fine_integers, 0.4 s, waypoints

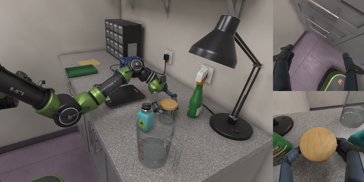R 722 -304 974, 0 -79 -62, -100 0 0, 64, tips 0 -41 145, 12 40 147, -12 42 147. L 256 532 701, 43 25 -87, 50 -86 0, 126, tips 0 75 145, 12 -74 147, -12 -74 147. Camera 296 -788 1397, 43 77 -47, 88 -47 2
72194,-30363,97412,16789,-16829,8200,6431,0,-4070,14482,1152,3991,14655,-1151,4152,14653,25595,53226,70123,-28099,-7573,-7522,12610,0,7518,14543,1151,-7406,14654,-1152,-7406,14654

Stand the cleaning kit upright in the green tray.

72705,-26503,100801,17127,-16570,8351,4963,0,-1402,13881,1152,1792,14254,-1151,1850,14253,25595,53213,70128,-28096,-7571,-7521,12610,0,7519,14542,1151,-7410,14652,-1152,-7410,14652
